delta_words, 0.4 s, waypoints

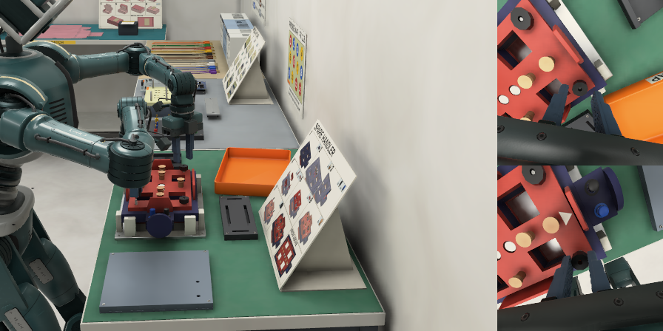R -269 667 1642, 1 100 0, -15 0 -99, 22. L -172 660 1881, 0 100 0, 71 0 70, 34. Base. Camera 763, 1 34 94, 100 -2 0

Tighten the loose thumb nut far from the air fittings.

R left 2 down 3 tipaway 0 close 22 L right 1 down 13 near 1 B500500500
